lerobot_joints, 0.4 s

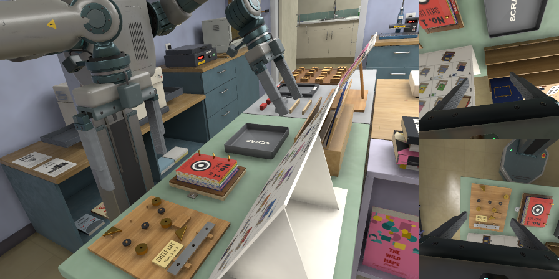R joints 91 66 -90 120 91 -90 53, 504 -370 186, 0 0 -100, 0 100 0, 128. L joints 115 11 -125 102 -102 57 -81, 680 17 200, 46 2 -89, -5 100 0, 121. Torso joints 784. Camera 891 -651 431, -53 73 -42, 83 54 -11
{"right_j1.pos": 91.2, "right_j2.pos": 66.4, "right_j3.pos": -90.3, "right_j4.pos": 119.7, "right_j5.pos": 90.7, "right_j6.pos": -90.3, "right_j7.pos": 53.2, "right_grip.pos": 100, "left_j1.pos": 114.8, "left_j2.pos": 10.6, "left_j3.pos": -124.9, "left_j4.pos": 102.4, "left_j5.pos": -102.2, "left_j6.pos": 57.4, "left_j7.pos": -81.1, "left_grip.pos": 94, "t1.pos": 784.3}

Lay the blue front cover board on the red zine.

{"right_j1.pos": 91.3, "right_j2.pos": 66.4, "right_j3.pos": -90.3, "right_j4.pos": 119.7, "right_j5.pos": 90.8, "right_j6.pos": -90.4, "right_j7.pos": 53.2, "right_grip.pos": 100, "left_j1.pos": 114.8, "left_j2.pos": 16.2, "left_j3.pos": -127.2, "left_j4.pos": 109.4, "left_j5.pos": -129.3, "left_j6.pos": 63.0, "left_j7.pos": -67.1, "left_grip.pos": 94, "t1.pos": 783.7}
